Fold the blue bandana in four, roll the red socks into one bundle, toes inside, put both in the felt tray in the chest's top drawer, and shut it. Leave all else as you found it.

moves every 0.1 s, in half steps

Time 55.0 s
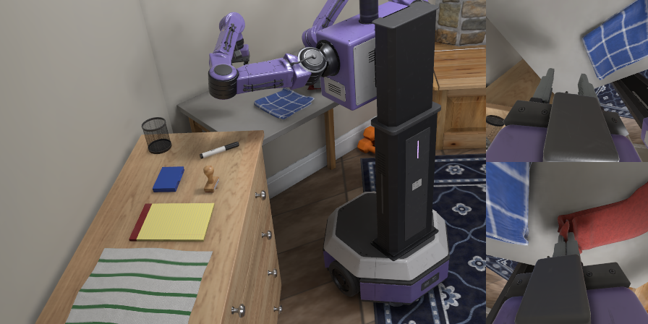C534 R543748729502600506529494596006e609643754 L466716697500600500600500496049e468672614

R515426528475500508500e549522540
R517434542465500510500
R521458555459500511500
R523484563458500513500
R524512561463500510500
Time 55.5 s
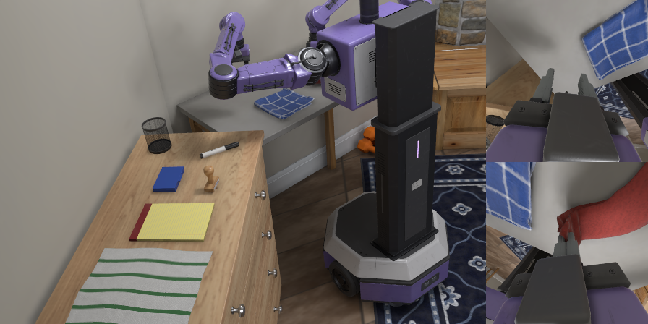C534 R545737737494598480528520594006e629649766 L467716697500600501600500496049e468672614

R521532555469500509500
R520542547477500506500
R517546544483500505500
R516544538487500504500
R516538534488500504500
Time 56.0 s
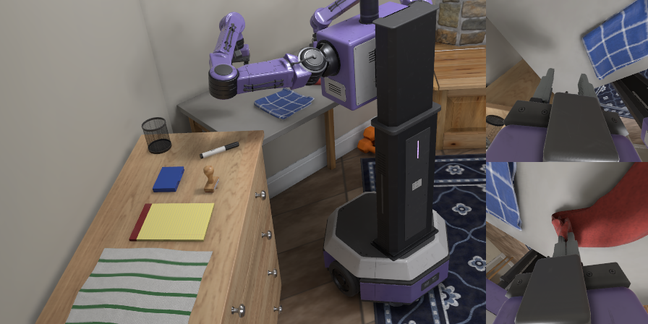C534 R548745746490593465527536589005e638661772 L467716697500600501600500496049e468672614

R515526530
R515514532498502502515e460520503
R516508538506500499500e462510500
R520504547512500496511
R521496553519500495500
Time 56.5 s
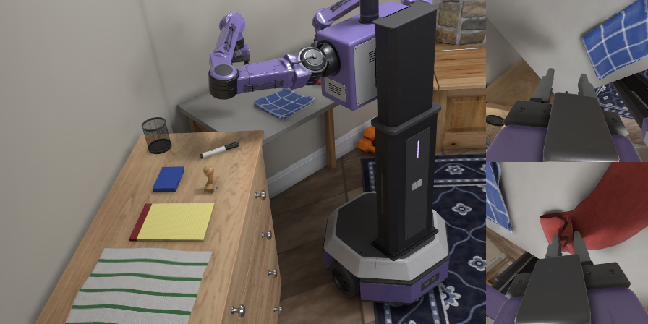C534 R550747754490594466527535590027e641665773 L467716697500600500600500496049e468672614

R521482551525500492506
R516454534529500491500
R509428507529500491514
R497422472529500491500
R488430441527502491505e406424461
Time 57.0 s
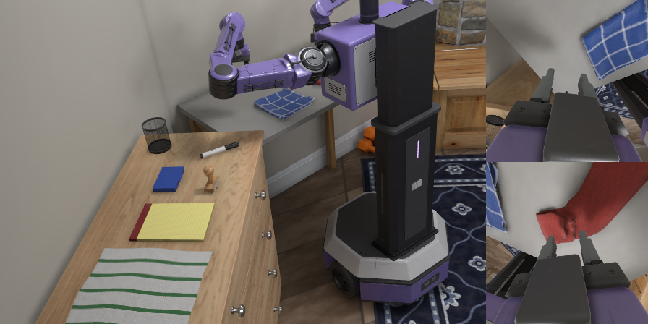C534 R551736756495599485528516595052e641654769 L467716697500600500600500496049e468672614

R480448418527500491500e389432456
R479464408525500492500
R482478418519500493500
R487486437513500496500
R496494464
